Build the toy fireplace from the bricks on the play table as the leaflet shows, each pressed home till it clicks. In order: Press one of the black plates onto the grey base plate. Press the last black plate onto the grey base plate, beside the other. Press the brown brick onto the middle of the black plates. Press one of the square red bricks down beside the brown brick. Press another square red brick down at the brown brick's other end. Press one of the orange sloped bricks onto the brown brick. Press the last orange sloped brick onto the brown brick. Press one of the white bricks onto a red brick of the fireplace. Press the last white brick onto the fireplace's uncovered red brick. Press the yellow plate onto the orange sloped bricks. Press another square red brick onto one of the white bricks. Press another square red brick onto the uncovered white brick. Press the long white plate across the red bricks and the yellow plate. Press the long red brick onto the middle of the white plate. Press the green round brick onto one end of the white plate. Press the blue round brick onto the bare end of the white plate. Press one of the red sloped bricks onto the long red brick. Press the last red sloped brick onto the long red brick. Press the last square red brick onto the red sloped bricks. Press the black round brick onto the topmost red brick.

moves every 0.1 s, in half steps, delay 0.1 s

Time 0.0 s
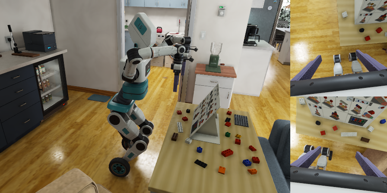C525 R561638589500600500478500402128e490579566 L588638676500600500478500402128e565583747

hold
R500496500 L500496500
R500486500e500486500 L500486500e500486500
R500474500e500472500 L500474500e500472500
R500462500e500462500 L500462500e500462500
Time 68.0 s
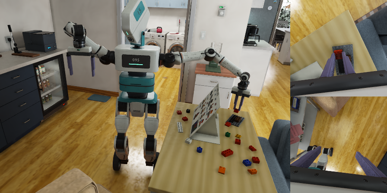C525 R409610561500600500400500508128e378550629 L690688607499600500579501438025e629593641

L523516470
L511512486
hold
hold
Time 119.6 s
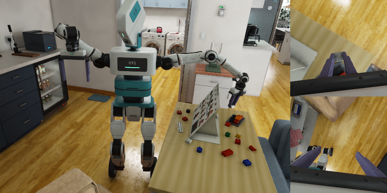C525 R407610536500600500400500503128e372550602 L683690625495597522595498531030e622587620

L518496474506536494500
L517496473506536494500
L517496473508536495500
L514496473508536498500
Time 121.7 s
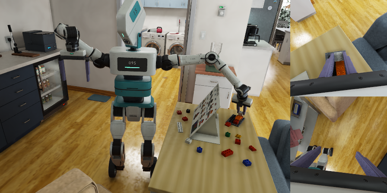C525 R407610536500600500400500503128e372550602 L694693604532587538577500436030e622591612

L498508499
hold
hold
hold
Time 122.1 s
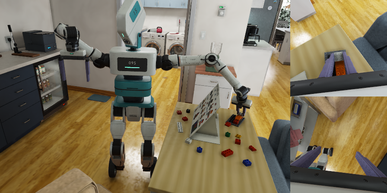C525 R407610536500600500400500503128e372550602 L694695604532587538577500436030e622593613

L500498500
L500496500
hold
hold
L500502500501500498500
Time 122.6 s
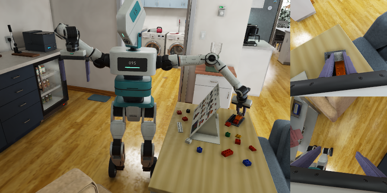C525 R407610536500600500400500503128e372550602 L694695604532587538577500436030e622592613

L500506500
hold
hold
L500498500
L500496500
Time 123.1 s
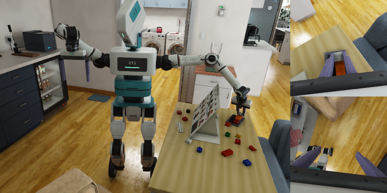C525 R407610536500600500400500503128e372550602 L694695604533586539577500436030e622593613

hold
L500498500500502500500
L500502500
L500506500
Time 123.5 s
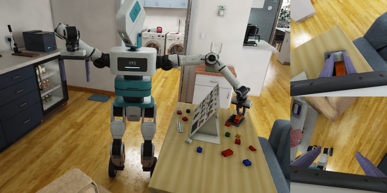C525 R407610536500600500400500503128e372550602 L694695604533586538576500435030e622592613

hold
hold
L500514500
L500524500
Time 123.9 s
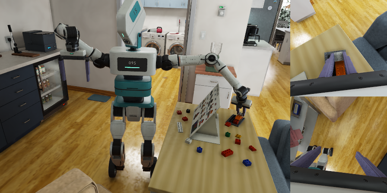C525 R407610536500600500400500503128e372550602 L694695604533586538576500435030e622593613

L500530500
L500532500
hold
L500528500
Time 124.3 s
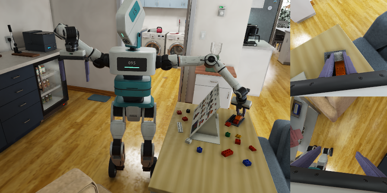C525 R406610537500600500400500503128e372550602 L694696604534586539576500435031e623596613

L500516500
L499504502
L500500500
L500500500
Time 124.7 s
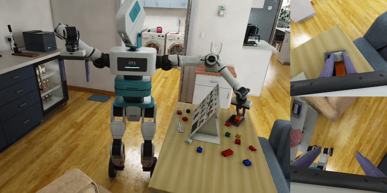C525 R407610536500600500400500503128e372550602 L694696604533586539576500435030e622594613

hold
hold
L500500500500500500516
hold
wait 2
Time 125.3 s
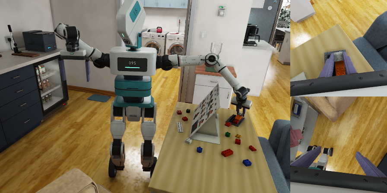C525 R407610536500600500400500503128e372550602 L694696604533586538576500435030e622593613

hold
hold
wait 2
L498466496499500502500
L494430494496500502500
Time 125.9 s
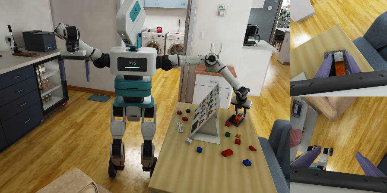C525 R407610536500600500400500503128e372550602 L694695604532586538576500435046e622591612

L489404491493500503500
L485396491494498506494
L478394486493498508500
L469398481493498508500
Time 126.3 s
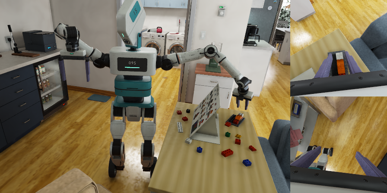C525 R407610536500600500400500503128e372550602 L692677602531588535576499435046e618576612

L462400474493500508500
L454404467494500506500
L446412462494498506500
L437422457493498508500
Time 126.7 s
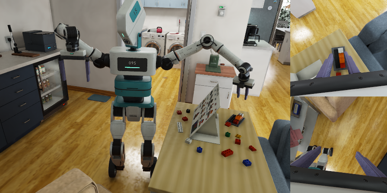C525 R407610536500600500400500503128e372550602 L682652595526592529577499436040e609557617

L430430450493498508500
L424438449493498508500
L418448446493500508500e470468510
L414456441493500508500e486486522
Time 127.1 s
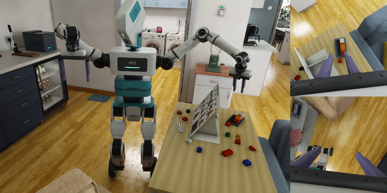C525 R407610536500600500400500503128e372550602 L669639586522594525577499437040e603550618

L413464440493498508500e505504531
L411472439493498508500e517516527
L410480436494498506500e516516512
L409484435492498505500e516518500
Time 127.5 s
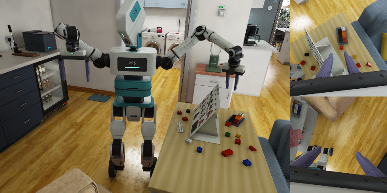C525 R407610536500600500400500503128e372550602 L649630573517596520578499437040e602549624

L407490437491500506500e507510488
L407496437493500508500
L406502436493498508500
L406510436492498509500e502502466
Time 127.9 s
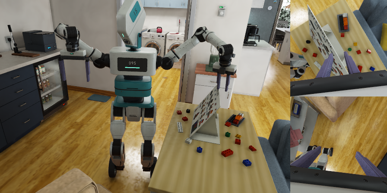C525 R407610537500600500400500503128e372550602 L629628559514598516578499437040e603550621

L409520438490500508500e510512464
L412530437491500506500e504510458
L414542438491498506500e495504450
L416552442492498509500e490504447
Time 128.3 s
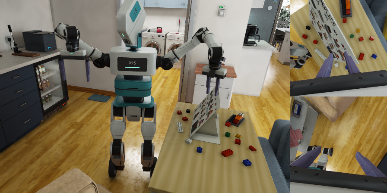C525 R407610537500600500400500503128e372550602 L609631546510599510578499438040e603551612

L425564447490500508500
L433578452491500506500
L442588457491500506500
L450594463490498508500
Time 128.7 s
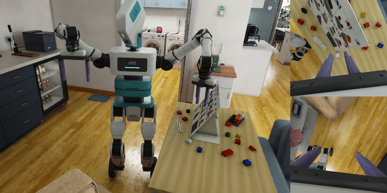C525 R407610537500600500400500503128e372550602 L590647533505600505579499439040e600553597

L460600469491498506500
L468606476494500506500
L475610480e507552446
L483610485e506556448
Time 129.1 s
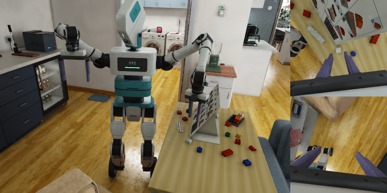C525 R407610536500600500400500503128e372550602 L581669527500600501579500439040e600561584

L492608490497500501500
L496600495
L498578496
L499554497
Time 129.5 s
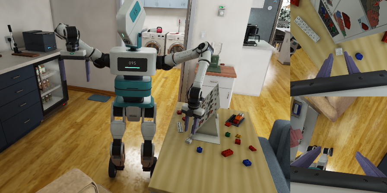C525 R407610536500600500400500503128e372550602 L579689526500600501579500439040e599570575

L501528498
hold
hold
hold
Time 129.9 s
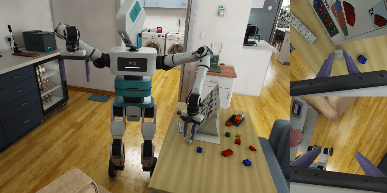C525 R407610536500600500400500503128e372550602 L579697525500600500579500439040e597573572

L500508500
L499518497500500500495
L499516497
L500510500
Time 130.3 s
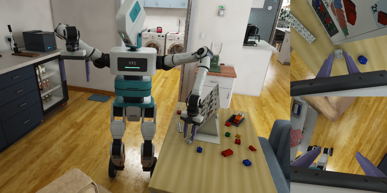C525 R407610536500600500400500503128e372550602 L579699525500600500579500439040e597575570

L500504500
hold
hold
L500500500500500500464
hold
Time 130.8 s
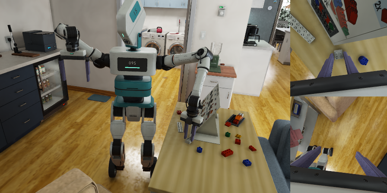C525 R407610536500600500400500503128e372550602 L579700525500600500579500439035e597575570

hold
hold
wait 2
L501468498
L507432497
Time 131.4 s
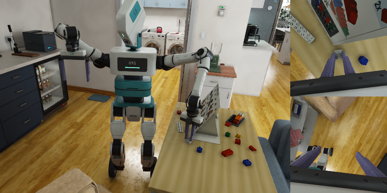C525 R407610536500600500400500503128e372550602 L579699525500600500579500439025e597575570

L517408492
L527402486500500500500
L542406477
L558414467
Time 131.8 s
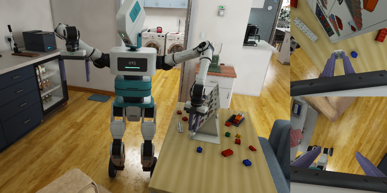C525 R407610536500600500400500503128e372550602 L583679522500600499579500439025e600567579

L570428458503502499500
L579444455
L586460452
L591468450498500499500
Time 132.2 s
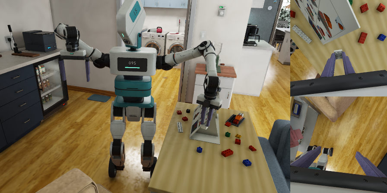C525 R407610536500600500400500503128e372550602 L599664513499600500579501438025e603567582

L597476456498502499500
L601478465
L604480486
L607480509
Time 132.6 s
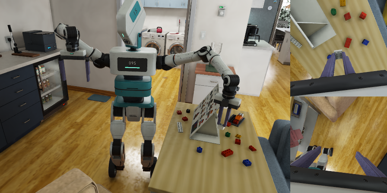C525 R407610536500600500400500503128e372550602 L623658505499600500578501437025e602576575

L601484534
L593486554
L582486573499502497500
L571488583
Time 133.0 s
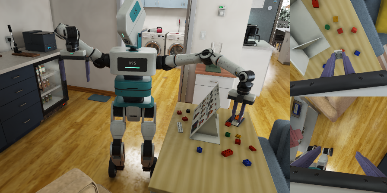C525 R407610536500600500400500503128e372550602 L642655514500600500578500437025e605579578

L561492591
L556494597
L550494598
L544496597e536534590
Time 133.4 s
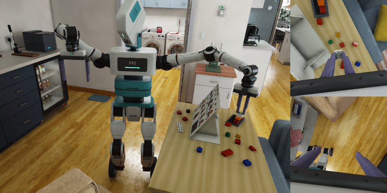C525 R407610536500600500400500503128e372550602 L656653537500600499577499437025e617579601

L536500583502502501500e530546574
L529504567e519538554
L526504558e509518543
L525506560e504498540
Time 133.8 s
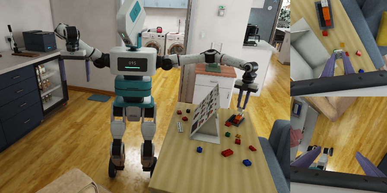C525 R407610536500600500400500503128e372550602 L663654551499600499577500436025e621586613

L526510565
L528516569
L531530575503500499500
L536544583
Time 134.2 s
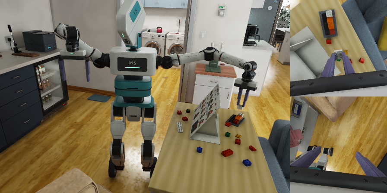C525 R407610536500600500400500503128e372550602 L669657564500600499577500436025e621584622

L535562580
L532576571500502500500
L523588554
L516594535
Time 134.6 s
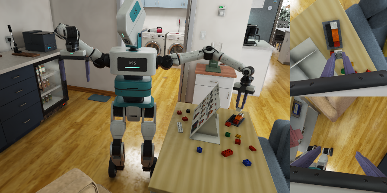C525 R407610537500600500400500503128e372550602 L676671581499600499576500435025e621583628

L509584520
L504562509
L500534504
L501512503
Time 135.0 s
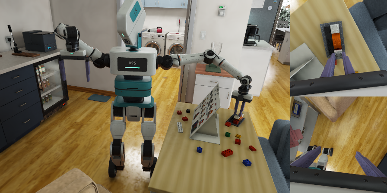C525 R407610536500600500400500503128e372550602 L678688585500600500576500435025e622590625

hold
hold
L500502500
L498512499501500498500
L499524497
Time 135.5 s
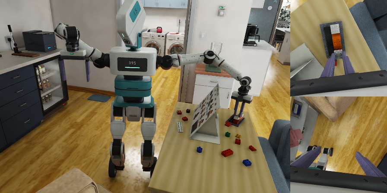C525 R407610536500600500400500503128e372550602 L678689585500600500576500435025e622590625

L501524498
L502516501
hold
hold
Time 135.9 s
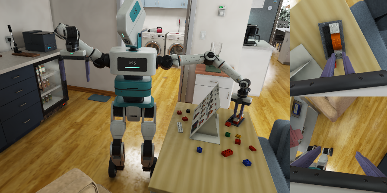C525 R407610536500600500400500503128e372550602 L678693584501600500576500435025e623592624

hold
L500516500
L500528500
L500536500
L498536499
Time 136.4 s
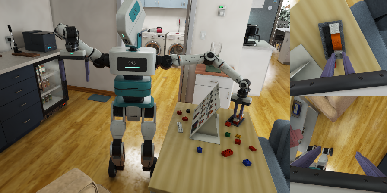C525 R407610537500600500400500503128e372550602 L678693584501600499576499435025e623593623

L498534499
L498530499
L498516499
L498502499
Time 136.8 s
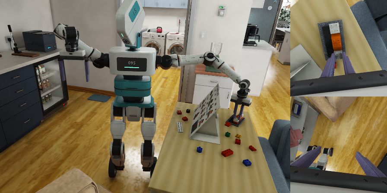C525 R407610537500600500400500503128e372550602 L678694585501600500576499435025e623593623

L498498499
hold
hold
hold
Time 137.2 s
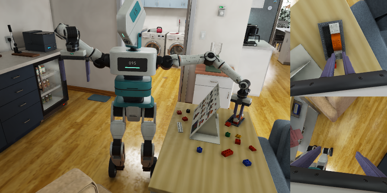C525 R407610536500600500400500503128e372550602 L678694584500600500576500435025e623593624

L502498501500500500522
hold
hold
hold
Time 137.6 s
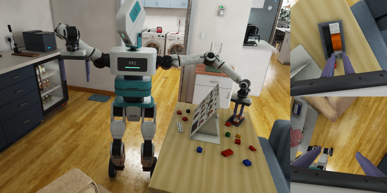C525 R407610536500600500400500503128e372550602 L678694584500600500576500435030e623593624

hold
hold
L497476486
L491456469
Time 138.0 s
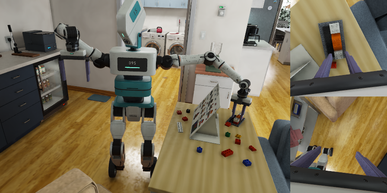C525 R407610536500600500400500503128e372550602 L678693584500600500576500435047e623593624

L483466436
L476492408500502500494
L472516396
L472528396
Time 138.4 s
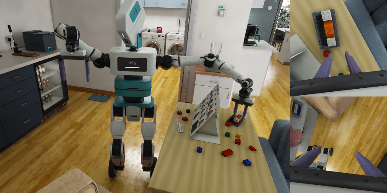C525 R407610536500600500400500503128e372550602 L673688566500600500575500434042e623599618

L474536400
L476542408
L482542430500502500500
L489536456
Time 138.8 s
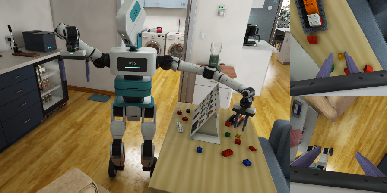C525 R407610536500600500400500503128e372550602 L667696548499600500575500434041e621613607

L496522479
hold
hold
hold
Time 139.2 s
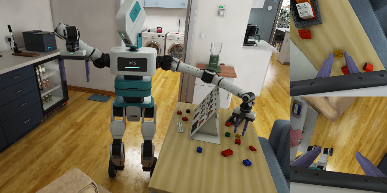C525 R407610536500600500400500503128e372550602 L666700544500600500575500434041e618619599

L500510500
L498520499500500500495
L498518499
L500512500
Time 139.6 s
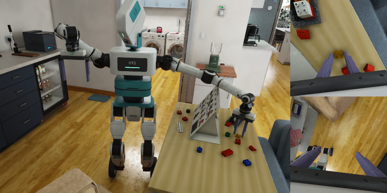C525 R407610536500600500400500503128e372550602 L666702544500600500575500434041e618620599

hold
hold
L501500498498500499464
hold
